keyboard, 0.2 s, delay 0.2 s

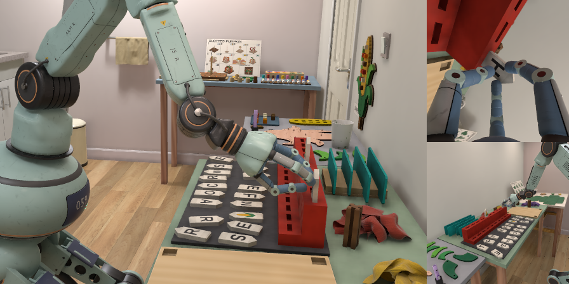R 191 330 895, 88 47 -10, 47 -88 -2, 22, tips 0 -14 144, 20 9 147, -18 8 146. Base. Camera 1204, 1 27 96, 100 -2 0

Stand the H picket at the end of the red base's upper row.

> a6 r4 w1 z17 thumb 0 -4 0 index 4 3 1 middle -5 3 1
